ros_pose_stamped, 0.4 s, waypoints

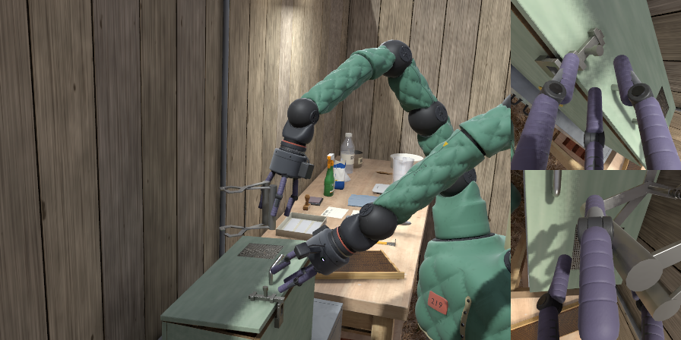R 591 -206 1336, 29 2 -96, 96 -1 29, 62. L 674 -4 1253, 54 -54 -65, 45 -46 76, 36. Camera 1268 1025 1800, -44 -86 -25, -90 44 3
right_pose: {position: {x: 0.5910, y: -0.2064, z: 1.3359}, orientation: {x: 0.703, y: 0.696, z: 0.114, w: 0.096}}
right_gripper: {position: 0.0620}
left_pose: {position: {x: 0.6740, y: -0.0040, z: 1.2532}, orientation: {x: 0.838, y: 0.346, z: 0.161, w: 0.389}}
left_gripper: {position: 0.0358}

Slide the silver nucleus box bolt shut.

right_pose: {position: {x: 0.5911, y: -0.2063, z: 1.3365}, orientation: {x: 0.702, y: 0.696, z: 0.114, w: 0.097}}
right_gripper: {position: 0.0410}
left_pose: {position: {x: 0.6864, y: -0.0157, z: 1.2378}, orientation: {x: 0.838, y: 0.346, z: 0.162, w: 0.389}}
left_gripper: {position: 0.0308}
